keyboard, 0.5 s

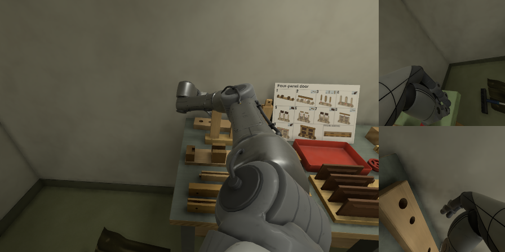R 127 507 875, 67 73 -12, 16 1 99, 99, tips 9 -7 134, 25 108 136, 7 109 135, -11 44 71. L -566 368 -10, 0 100 0, 60 0 -80, 0, tips 18 -45 134, 26 -55 135, 6 -53 135, -11 -45 65. Base. Head -57 34. Camera 1421, 0 57 82, 100 0 0

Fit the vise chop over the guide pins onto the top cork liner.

R> d15 f8 w6 x1
